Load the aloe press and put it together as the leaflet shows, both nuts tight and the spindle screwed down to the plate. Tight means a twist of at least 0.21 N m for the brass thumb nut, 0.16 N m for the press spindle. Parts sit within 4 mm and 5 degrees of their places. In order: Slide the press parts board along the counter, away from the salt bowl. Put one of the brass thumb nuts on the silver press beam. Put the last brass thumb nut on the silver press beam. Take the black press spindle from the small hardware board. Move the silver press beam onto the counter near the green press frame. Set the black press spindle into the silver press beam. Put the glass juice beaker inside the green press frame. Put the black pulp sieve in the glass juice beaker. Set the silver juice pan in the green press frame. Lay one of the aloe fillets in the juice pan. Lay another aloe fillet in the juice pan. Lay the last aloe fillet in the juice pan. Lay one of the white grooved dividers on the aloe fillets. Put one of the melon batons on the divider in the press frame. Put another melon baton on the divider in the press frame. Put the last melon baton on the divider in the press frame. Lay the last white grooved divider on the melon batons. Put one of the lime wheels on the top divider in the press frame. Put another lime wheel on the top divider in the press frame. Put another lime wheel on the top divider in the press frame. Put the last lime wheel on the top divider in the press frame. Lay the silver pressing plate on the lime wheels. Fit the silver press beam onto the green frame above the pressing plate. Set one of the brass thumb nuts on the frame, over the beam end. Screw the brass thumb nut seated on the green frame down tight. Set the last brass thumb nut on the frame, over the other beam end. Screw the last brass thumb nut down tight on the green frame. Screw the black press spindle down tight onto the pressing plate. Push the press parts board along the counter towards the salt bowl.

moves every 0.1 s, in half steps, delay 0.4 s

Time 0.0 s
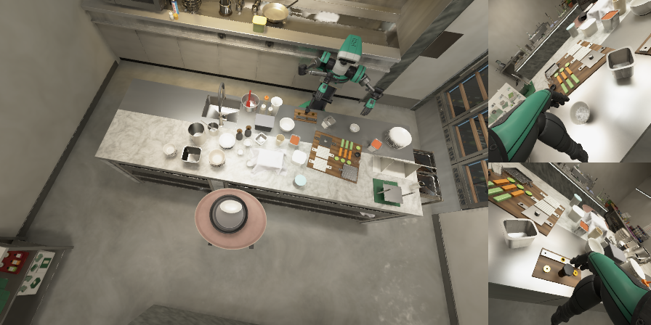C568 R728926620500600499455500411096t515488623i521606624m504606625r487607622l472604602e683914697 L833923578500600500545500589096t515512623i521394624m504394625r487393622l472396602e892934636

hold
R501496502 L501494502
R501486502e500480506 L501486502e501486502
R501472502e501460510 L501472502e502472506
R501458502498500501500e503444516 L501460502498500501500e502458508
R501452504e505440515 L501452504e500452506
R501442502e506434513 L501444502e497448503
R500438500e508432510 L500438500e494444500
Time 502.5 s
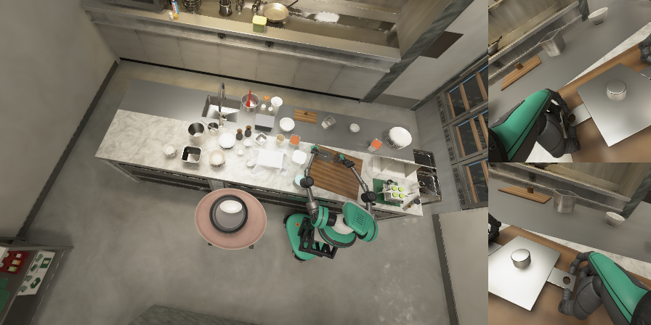C568 R762978460465593513534500594016t518525607i521567608m506545563r490543556l478542551e804939351 L712977477518598493467500406016t517476607i517433608m506455563r490457556l478458551e662926381

R496444488 L497442487
R491432469t503519491 L492432471
R485446446 L486446447e442458472
R481470431 L480470434
R481490438e551492480 L484490438
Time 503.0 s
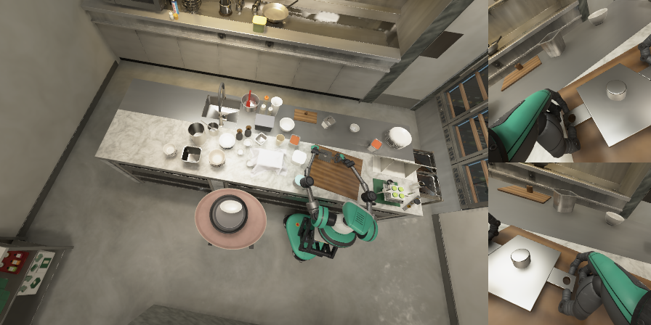C568 R763977460465593512534500594016t518525607i521566608m506545563r490543556l478542551e805938351 L713975477518598493467499406016t517476607i518433608m506455563r490457556l478458551e662925380

R488496456 L488494456
R494496477 L495496478
hold
Rt504519491
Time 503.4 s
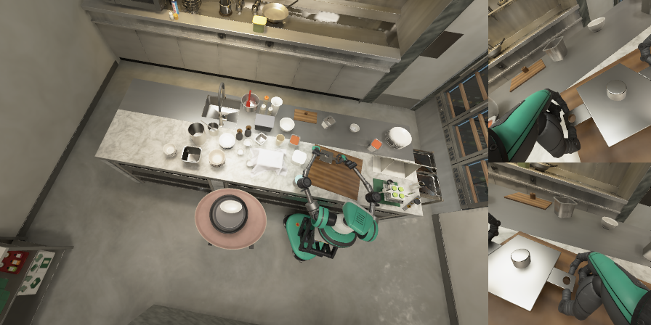C568 R760967451465593513534499594016t518525607i521567608m506545563r490543556l478542551e813934348 L710966468518598494467500406016t517476607i518433608m506455563r490457556l478458551e651918375

hold
hold
L499498498
R499496498 L500496497
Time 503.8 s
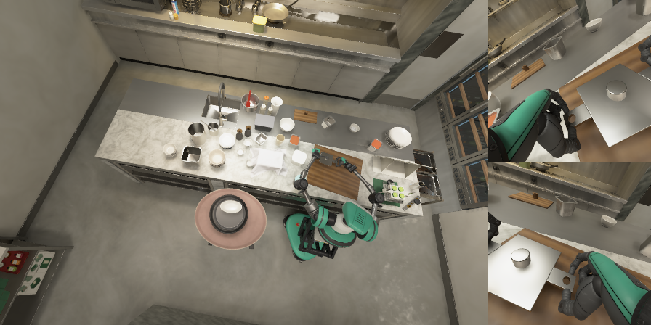C568 R759967446465593513534500594016t518525607i521567608m506545563r490543556l478542551e818933347 L709965463518598494467500406016t517476607i518433608m506455563r490457556l478458551e645917372

R499488498e494504499 L500488497e497502500
R498474497e490506497 L500474497e496506498
R498458497e485498494 L500460497502500499500e498502497
R499450496e481490492 L501450494e500498497
R499444496503500500500e478480492 L502442496e506488498
R498444497t505520491e477474490 L500442497e510480497
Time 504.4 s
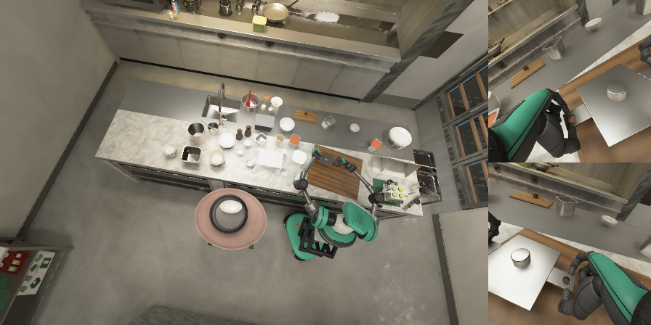C568 R759966445465593512533500594016t519525607i521566608m506545563r490543556l478542551e817934347 L709965463518598493467499406016t517476607i518433608m506455563r490457556l478458551e645917372

R499450498e477468490 L502450499e512474496
R500452500e477464493 L502452499e512472496
R500454500e478464492 L503454497e512472496
R499454498e478462492 L503454497e512470496
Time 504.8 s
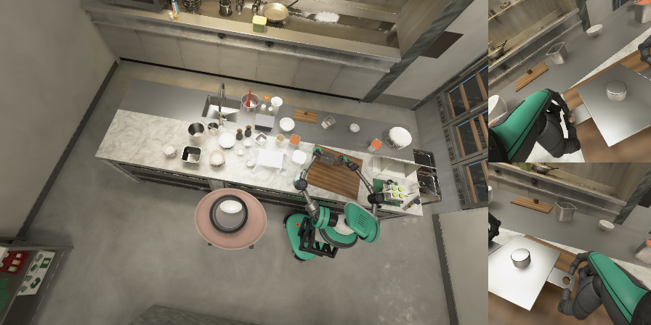C568 R759957445465593513533500594016t519525607i521567608m506545563r490543556l478542551e814932345 L708955462518598494467500406016t517476607i517433608m506455563r490457556l478458551e645917372

R499454498e478460492 L503456497e512468496
R499452498e478458492 L503452497e515466496
R499452498e479458493 L503452497e515466496
R499452498e478458495 L503452497e515466496
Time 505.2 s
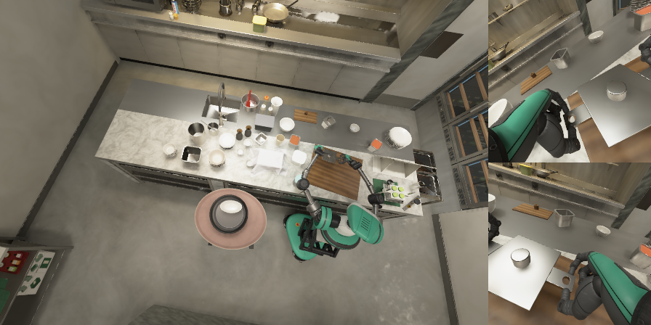C568 R759947445465593513533499594016t520525607i521566608m506545563r490543556l478542551e810925344 L708945463518598494467500406016t517476607i517433608m506455563r490457556l478458551e648911371

R499454498e478460495 L503454497e515468496
R497452500499500498500e478458495 L503452497e516468497
R499456498e479462496 L503458497e516470497
R499458498e479464496 L503458497e516472497
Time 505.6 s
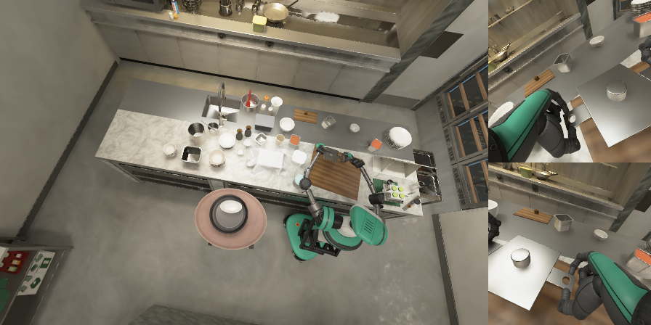C568 R759937445465593513533499594016t520525607i521566608m506545563r490543556l478542551e806916342 L708936463518598494467500406016t517476607i517433608m506455563r490457556l478458551e650904370

R500462500e481466495 L504462499e517474499
R498470501e481470495 L504470499e516478497
R497484500500500500500e482490497 L503484497e516494497
Re486502498 L503494497e510506500
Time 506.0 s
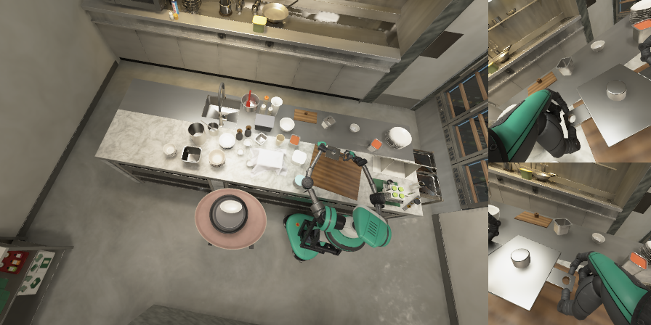C568 R759928445465593512533500594016t520525607i521566608m506545563r490543556l478542551e802908341 L708927463518598494467500406016t517476607i517433608m506455563r490457556l478458551e653898370

Le507512502
hold
hold
L505492496500500500500
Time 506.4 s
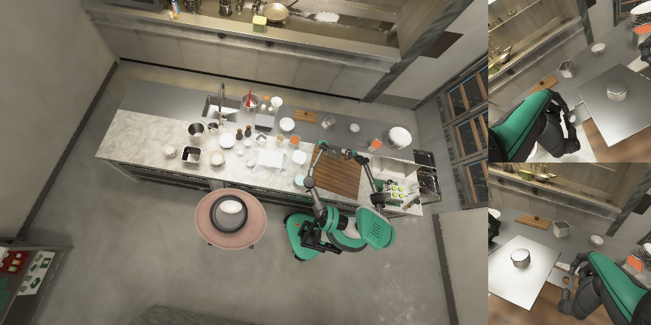C568 R759922445465593512533500594016t520525607i521566608m506545563r490543556l478542551e798903340 L708921463518598494467500406016t517476607i517433608m506455563r490457556l478458551e656894369

R499490496 L503490495
R497476497 L503476497
R499458498 L503458497
R499434498t505520490 L503434497
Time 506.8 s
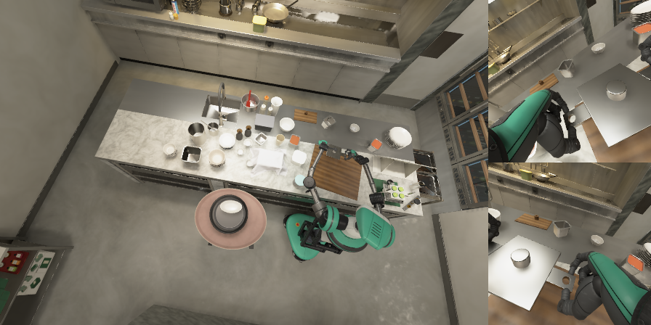C568 R759923446465593512533500594016t520525607i521566608m506545563r490543556l478542551e797904340 L708922463518598494467500406016t517476607i517433608m506455563r490457556l478458551e656895369

R502418496 L505418493
R516412487500496500500 L519412482501498502500
R534418478500494500500 L536418466501494502500
R556444468500490500500 L555444448500490500500
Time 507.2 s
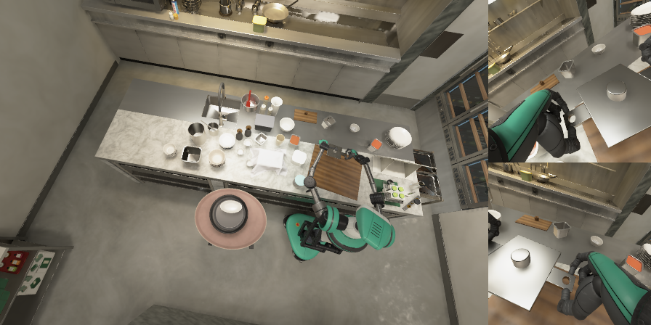C568 R759920446465593512533500594016t520525607i521566608m506545563r490543556l478542551e797902340 L708918463518598493467500406016t517476607i517433608m506455563r490457556l478458551e657894369

R574470461500486500500 L571468435500486500500e486498496
R581490458500482500500 L579490426498484494500e483508495
R584494458500482500500 L581494425497484487500e482512494
R580496456500484500500 L578496424496486483500
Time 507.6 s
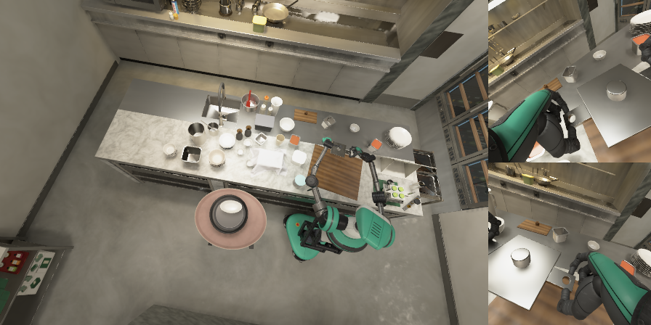C568 R762905444465593511531500595016t520525607i521566608m506545563r490543556l478542551e798895341 L711904460518598494469500405016t516475607i517433608m506455563r490457556l478458551e659888370

R580496456500484500500 L578496424498486481500
R577496456499484498500 L577496423498484481500
R580496456499482498500 L579496423498484481500
R580498456500482500500e549504468 L579498423497486487500
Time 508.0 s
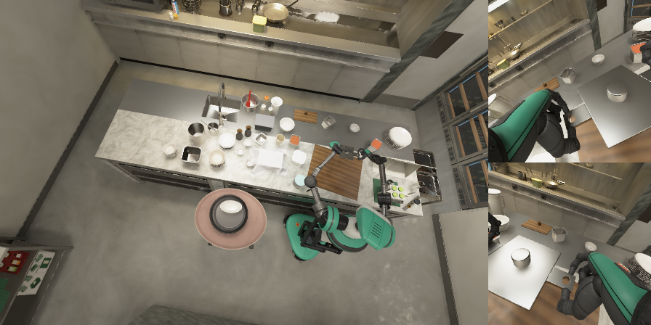C568 R778901436464593508521500598016t520525607i521566608m506545563r490543556l478542551e811899337 L725900447522597495479500402016t516475607i517433608m506455563r490457556l478458551e656889369

R579498457500484500500 L582496424498486494500
R575498460498484501500 L579496426499486498500
R570496462498486501500 L573496431500486500500
R553496470499488498500 L559498445500490500500e542488507
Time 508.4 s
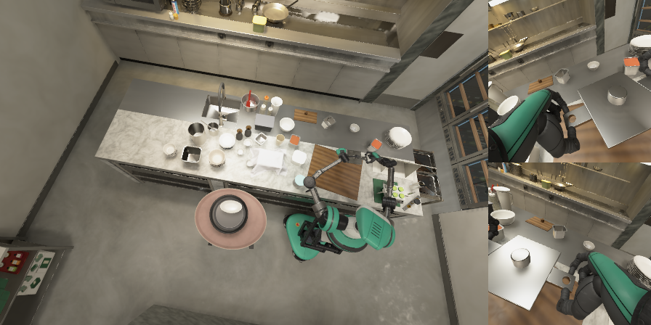C568 R793901428463593504511500599016t521525607i521566608m506545563r490543556l478542551e821902331 L740900433535594497490500400016t516475607i517433608m506455563r490457556l478458551e656892369

R536496478499492498500 L543496460500492500500
R517496486 L521496478
R504498492500498500500
R497498497
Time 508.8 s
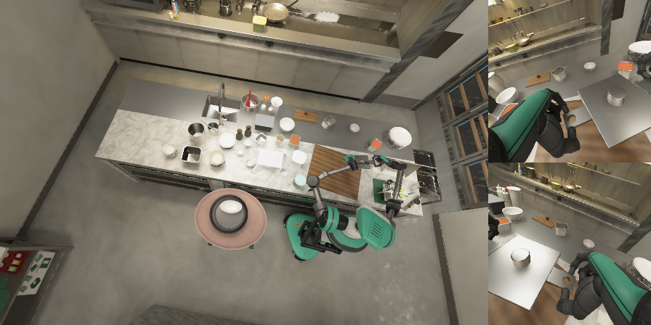C568 R809902420462593500500500600016t521525607i521567609m506545563r490543556l478542551e829903325 L756900419537593500501500400016t516475607i517433608m506455563r490457556l478458551e664892371

L502498499
hold
B500499499
B499494497
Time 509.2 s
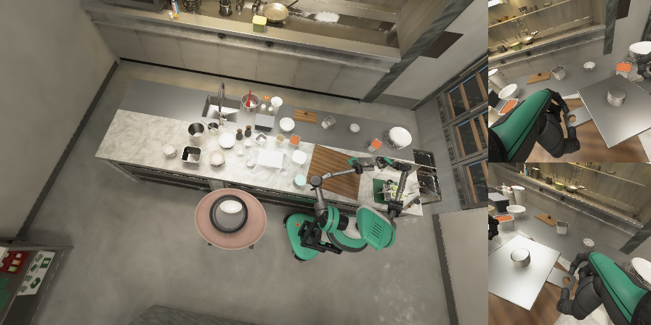C568 R814901417463593498496500600016t521525607i521567609m506545563r490543556l478542551e831903323 L761900414537593501505500400016t516475607i517433608m506455563r490457556l478458551e668891372

B498486494
B496477491
B495469487
R508498494 B493462483
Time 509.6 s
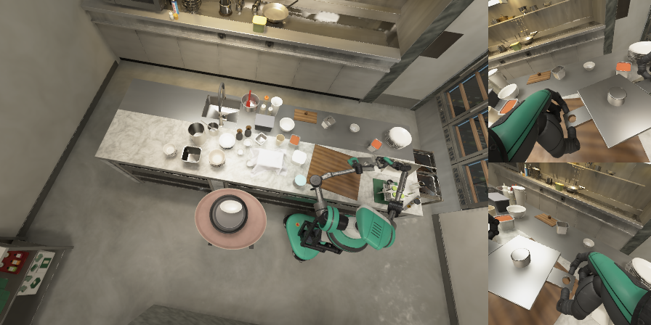C568 R814902417463593498496500600016t521525607i521567609m506545563r490543556l478542551e831903323 L761900415537593501504499400016t516475607i517433608m506455563r490457556l478458551e668891372

L509496492 B492456480
B491451479
B491447477
B490445476
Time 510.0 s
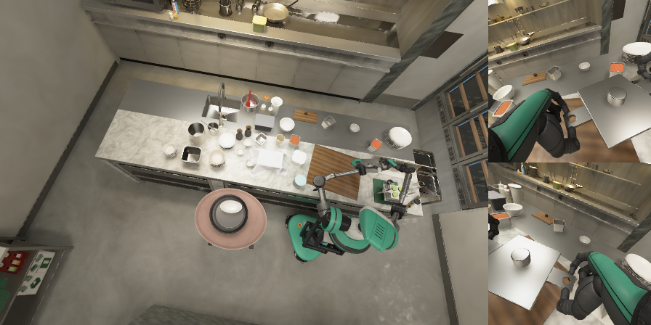C568 R824901412463593499498500600016t521525607i521567609m506545563r490543556l478542551e839903317 L771900411538593500502499400016t516475607i517433608m506455563r490457556l478458551e678891370

B490444475
B490445476
B491446477
B491449478
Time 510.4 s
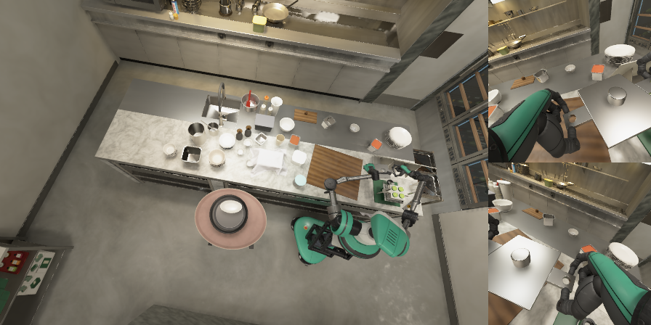C568 R850901397463593501504500600016t521525607i521567609m506545563r490543556l478542551e859903302 L796900399537593498496499400016t516475607i517433608m506455563r490457556l478458551e700891364

B492454480
B493460482
B495467486
B496474489
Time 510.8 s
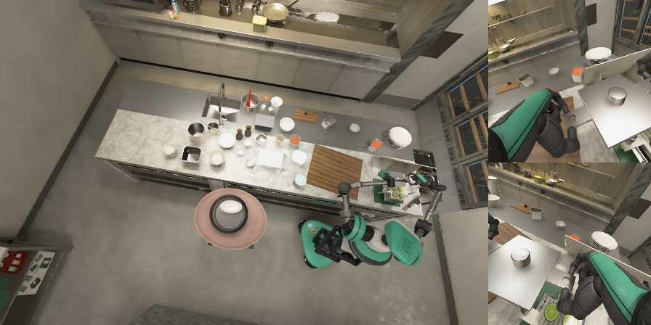C568 R878902378463593504511500599016t521525607i521567609m506545563r490543556l478542551e880903283 L825900384537593496489500401016t516475607i517433608m506455563r490457556l478458551e726891356

B497482492
B498490495
hold
hold
